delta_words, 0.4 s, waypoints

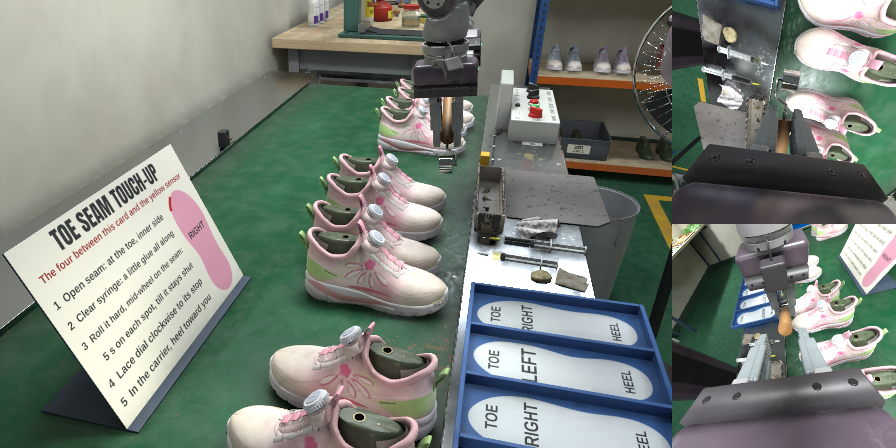R 204 261 1028, -14 49 -86, -97 11 22, 40. L 180 315 915, 11 99 0, -97 10 23, 21. Base. Camera 512, 0 46 89, 100 0 0

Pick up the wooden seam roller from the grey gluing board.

R left 18 down 38 near 76 tipnear 1 cw 1 tipleft 1 L right 0 tipaway 0 close 21 B500500500
